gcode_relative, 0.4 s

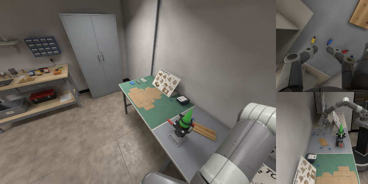R 473 -474 134, 4 0 -100, 100 -8 4, 25, tips 0 -25 176, 30 125 157, 0 23 178, -30 125 157. Base. Camera 23 181 903, 75 22 -62, 28 -96 0

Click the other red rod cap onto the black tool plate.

G91 G1 X-59.3 Y-63.5 Z-32.2 A-0.1 B0.4 C6.9 S25.2
